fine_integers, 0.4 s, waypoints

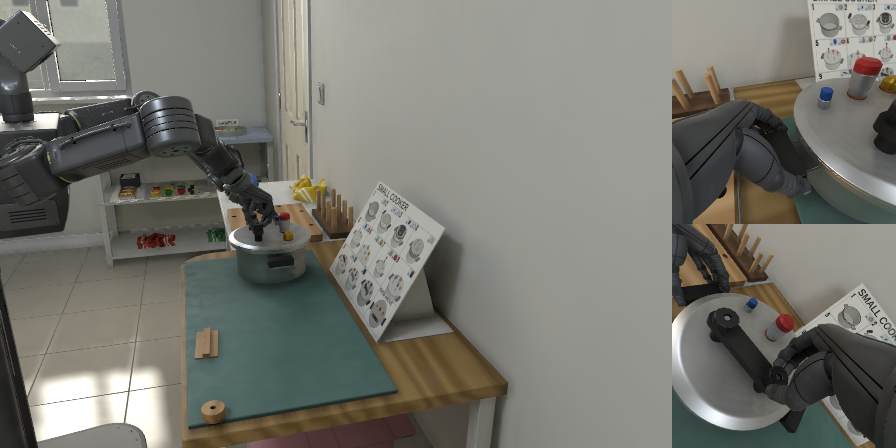R 555 -106 167, -1 0 -100, 99 12 -1, 19, tips 13 22 104, 20 53 105, 5 54 105, -8 35 47, -18 35 43. L 615 59 92, -10 -64 -77, -99 16 0, 60, tips 13 -3 105, 18 -75 106, 3 -76 105, -11 -76 102, -23 -77 91. Base. Camera 184 -1386 624, 40 86 -33, 91 -42 0
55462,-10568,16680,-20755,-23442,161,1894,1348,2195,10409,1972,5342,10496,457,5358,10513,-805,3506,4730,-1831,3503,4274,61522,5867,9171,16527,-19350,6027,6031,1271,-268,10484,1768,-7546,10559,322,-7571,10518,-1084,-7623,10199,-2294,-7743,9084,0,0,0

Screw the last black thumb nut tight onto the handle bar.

55331,-10552,16752,-28551,-13129,-8,2178,1321,1964,10412,1942,5474,10521,460,5495,10484,-815,3413,4804,-1788,3459,4323,61501,5893,9178,16549,-19349,6046,4601,1264,-812,10460,1769,-7248,10619,364,-7389,10510,-1004,-7662,10189,-2357,-7707,9059,0,5,5
